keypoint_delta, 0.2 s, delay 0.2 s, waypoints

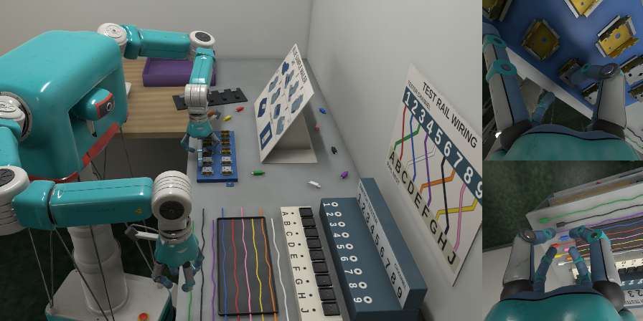R -112 703 580, 0 100 1, 83 0 56, 33, tips 0 -23 123, 22 0 123, 0 23 123, -23 0 123. L -124 846 1240, 3 100 -1, 100 -2 6, 38, tips 0 25 107, 95 0 110, 0 -26 111, -95 0 109. Base. Camera 870, 1 58 82, 100 -2 0

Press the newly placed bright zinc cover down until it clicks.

R501500500497501498503500503t500500500i500500500m500500500r501500499 L499496500487502502500499501t500500503i496500503m500506498r504500504 B499500500
